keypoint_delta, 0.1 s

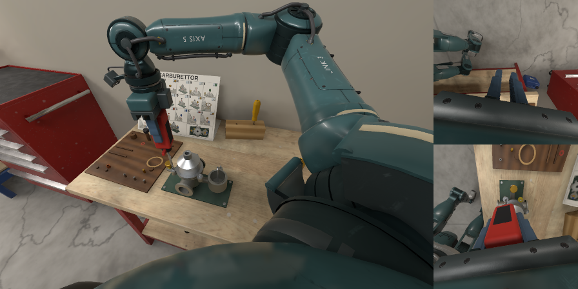R -147 262 338, 2 100 1, 4 -1 100, 42. L -459 229 -45, 0 100 1, -85 -1 53, 16. Base. Head -42 42. Camera 1330, 0 67 74, 100 0 0

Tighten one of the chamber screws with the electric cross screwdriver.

R500508501501499508500500489 L500500501499500500499500500 B500500500 E501500
